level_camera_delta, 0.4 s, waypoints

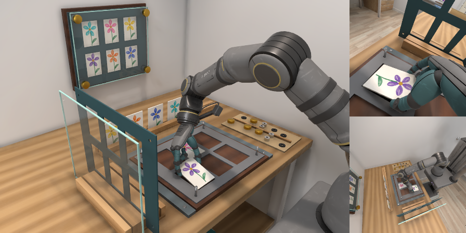R 50 474 635, 31 92 -25, -74 7 -66, 40, tips 13 4 105, 13 76 105, 5 37 53. Base. Camera 511, 1 45 89, 100 -2 0

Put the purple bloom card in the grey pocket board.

R500503496500500500486t501511500i500489500m500500500 B500500500
